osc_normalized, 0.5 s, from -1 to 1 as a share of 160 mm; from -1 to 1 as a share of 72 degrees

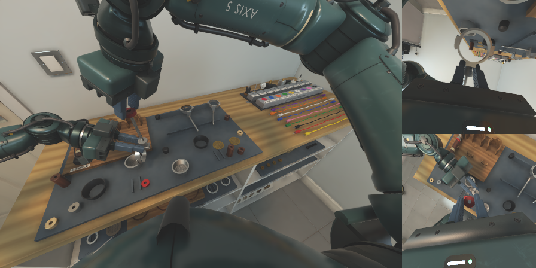R 367 107 302, 29 40 -87, 84 -54 3, 25. L 401 132 151, 0 -90 -43, 100 0 1, 20. Base. Camera 110 -12 458, 71 -10 -70, -14 -99 0

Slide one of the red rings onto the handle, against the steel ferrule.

[0.154, 0.080, -0.053, 0.006, -0.001, 0.001, 0.99, 0.000, 0.000, 0.000, 0.000, 0.000, 0.000, 1.00, 0.000, 0.000, 0.000]
